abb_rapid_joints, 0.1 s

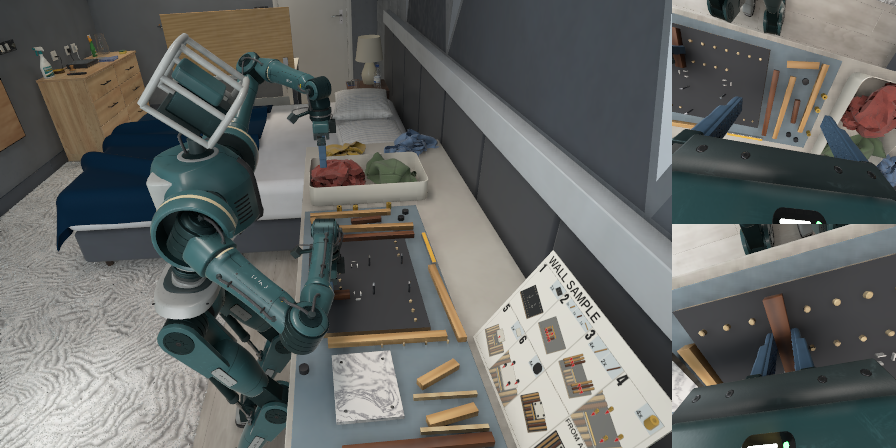R joints 58 34 -76 123 65 -99 84, 331 -92 50, 0 1 -100, 1 100 1, 21. L joints -17 130 39 121 -49 83 -132, 335 247 317, 0 0 -100, 0 100 0, 110. Torso joints 377. Base. Camera 352 -1030 858, 1 85 -53, 100 -4 -5
T_ROB_R: MoveAbsJ [58.3,34.1,-76.1,122.9,65.5,-99.3,84.2], vmax, fine, tool0;
T_ROB_R: g_MoveTo 21.1;
T_ROB_L: MoveAbsJ [-16.6,129.6,38.7,121.2,-49.4,83.5,-131.9], vmax, fine, tool0;
T_ROB_L: g_MoveTo 110.0;
Set_torso [376.9];
Set_base [0.0,0.0,0.0];

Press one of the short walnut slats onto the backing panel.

T_ROB_R: MoveAbsJ [57.3,34.1,-77.0,122.0,64.0,-98.2,83.5], vmax, fine, tool0;
T_ROB_R: g_MoveTo 0.0;
T_ROB_L: MoveAbsJ [-16.9,129.8,38.7,120.9,-49.4,83.4,-132.0], vmax, fine, tool0;
